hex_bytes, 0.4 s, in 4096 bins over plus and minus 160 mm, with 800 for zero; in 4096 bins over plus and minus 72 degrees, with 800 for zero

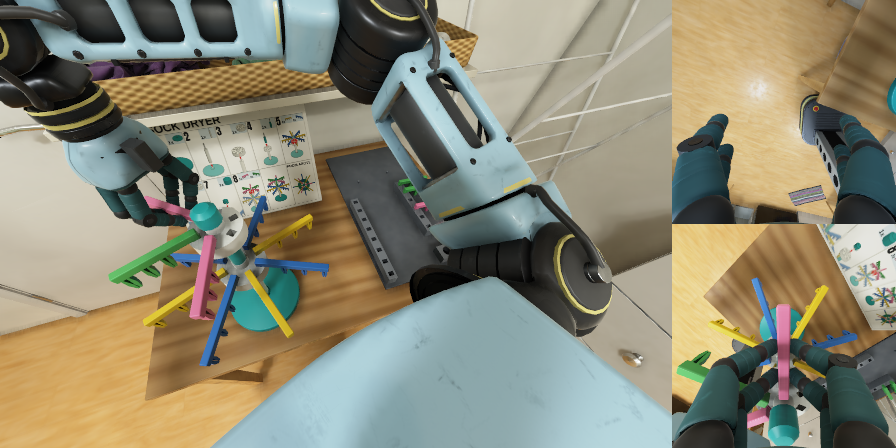R -239 259 213, 4 100 0, 35 -2 94, 6, tips 18 -11 130, 19 11 131, -19 10 131, -19 -11 130. L -482 335 -68, 0 100 0, 79 0 62, 112, tips 19 66 131, 19 -66 131, -19 -66 131, -19 66 131. Base. Head -38 54. Camera 571, 0 81 59, 100 0 0

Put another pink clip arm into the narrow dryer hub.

80C7FF801800800800E778006F28768009948E08009A28ED8006728D4800800800800800800000800800800800800800800800800800800800800800800800800
